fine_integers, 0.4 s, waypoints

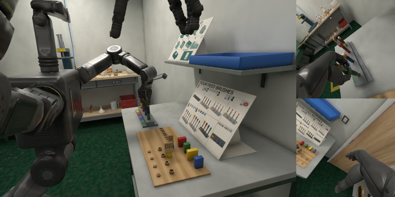R 325 -424 497, 1 0 -100, 100 -1 1, 96, tips 15 -12 123, 21 106 124, 4 106 125, -13 107 122, -28 104 102. L 445 261 150, 0 0 -100, 8 -100 0, 21, tips 15 -29 124, 24 -64 126, 7 -65 125, -10 -42 56, -22 -42 51. Base. Camera 255 -701 462, 19 94 -28, 97 -22 -7
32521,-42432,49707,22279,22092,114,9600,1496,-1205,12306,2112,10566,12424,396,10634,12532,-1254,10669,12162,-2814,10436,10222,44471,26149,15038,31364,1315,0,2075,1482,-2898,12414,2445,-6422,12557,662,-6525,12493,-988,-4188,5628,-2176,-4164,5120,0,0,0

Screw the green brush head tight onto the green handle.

32454,-42330,49663,22228,22219,-57,9600,1492,-1200,12307,2112,10564,12424,393,10632,12533,-1256,10667,12163,-2816,10435,10223,44471,26149,15038,28936,-12183,-57,575,1591,-4768,11822,2276,-5355,12253,632,-5733,12197,-1005,-4236,5610,-2103,-4084,5196,67,64,-5
